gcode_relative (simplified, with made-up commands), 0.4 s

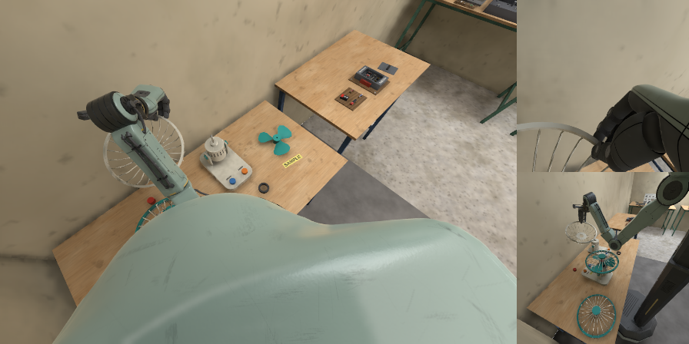R 672 104 412, 27 3 -96, 86 -46 23, 0, tips 20 49 148, 28 67 150, 5 65 149, -15 59 144. Base. Camera 89 -25 915, 42 -19 -89, -40 -92 0

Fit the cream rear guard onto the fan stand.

G91 G1 X26.9 Y-89.5 Z-17.6 A-1.6 B0.7 C-2.0 S0.0
